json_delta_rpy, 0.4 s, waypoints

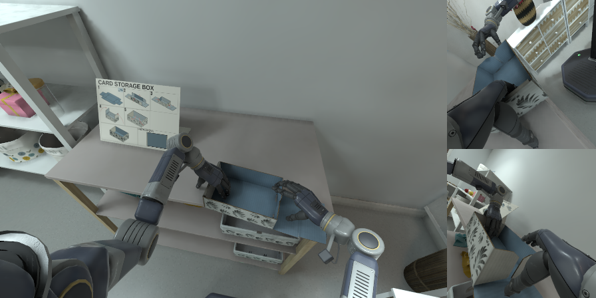R 458 -132 873, 38 55 -74, 57 49 66, 96, tips 16 -11 123, 21 105 124, 4 107 125, -13 107 122, -28 104 102. L 495 128 818, 2 2 -100, 19 98 2, 96, tips 15 12 123, 21 -105 125, 5 -106 125, -13 -107 121, -28 -104 102. Base. Camera 110 13 1463, 69 12 -72, 17 -99 0

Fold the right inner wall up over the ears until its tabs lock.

{"right": {"position": {"x": -65.4, "y": -95.7, "z": -4.7}, "rotation": {"roll": 4.2, "pitch": -12.1, "yaw": -29.7}, "thumb": {"thumb_x": -0.9, "thumb_y": -0.9, "thumb_z": 0.0}, "index": {"index_x": -0.8, "index_y": 0.9, "index_z": -0.4}, "middle": {"middle_x": 0.0, "middle_y": 0.2, "middle_z": 0.0}, "ring": {"ring_x": 0.0, "ring_y": 0.2, "ring_z": 0.0}, "little": {"little_x": 0.4, "little_y": 0.3, "little_z": 0.6}}, "left": {"position": {"x": -2.3, "y": 1.4, "z": -12.9}, "rotation": {"roll": 3.1, "pitch": 0.4, "yaw": 0.2}, "thumb": {"thumb_x": 0.0, "thumb_y": 0.0, "thumb_z": 0.2}, "index": {"index_x": 0.2, "index_y": -1.6, "index_z": -0.6}, "middle": {"middle_x": -2.4, "middle_y": 1.0, "middle_z": 2.2}, "ring": {"ring_x": 0.1, "ring_y": -0.2, "ring_z": -0.1}, "little": {"little_x": -0.1, "little_y": 0.6, "little_z": -0.1}}}
